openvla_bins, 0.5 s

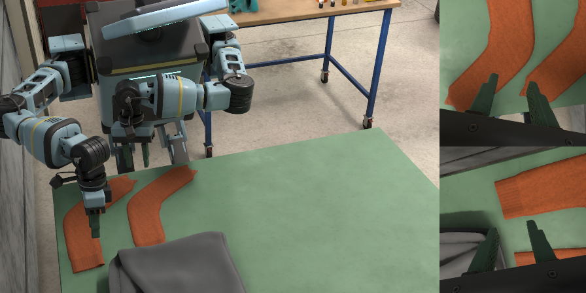R -316 205 1401, -5 90 43, -32 -42 85, 40. L -236 46 1597, 7 90 44, -99 0 14, 41. Base. Camera 1091, 0 -81 -59

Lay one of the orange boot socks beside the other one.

118 137 130 137 123 134 99 113 133 135 140 74 104 95 128 128 128
